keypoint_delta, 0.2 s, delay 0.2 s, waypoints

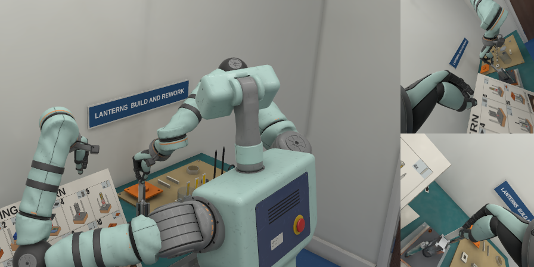R -133 766 1461, -5 100 6, -73 -8 68, 0, tips 13 35 104, 14 46 105, 5 37 55. L -264 633 1261, 1 99 17, -5 17 -98, 9, tips 13 -29 105, 18 -50 105, 4 -50 106. Base. Camera 957, 2 39 92, 100 -5 0

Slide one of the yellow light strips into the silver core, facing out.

R500504501498500499498499500t500506498i501495498m500500500 L500500500501499505500501496i500500499m500500500 B500500500
